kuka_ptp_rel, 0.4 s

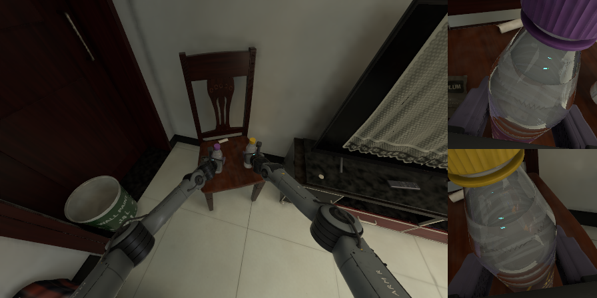R joints 61 13 -83 38 -8 -20 -97, 811 -156 563, 82 9 -57, 11 -99 0, 62. L joints 49 7 -59 46 -6 -27 -127, 771 35 564, 79 -23 -56, -27 -96 0, 62. Torso joints 154. Base. Head 0 50. Camera 237 0 1283, 64 0 -76, 0 -100 0

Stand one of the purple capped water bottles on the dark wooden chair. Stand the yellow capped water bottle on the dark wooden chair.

R: PTP_REL {A1 -0.05, A2 0.22, A3 -0.01, A4 0.41, A5 0.00, A6 -0.19, A7 0.04}
R: GRIP(52.6)
L: PTP_REL {A1 -0.06, A2 -0.46, A3 -0.28, A4 -1.14, A5 0.42, A6 0.76, A7 -0.07}
L: GRIP(52.0)
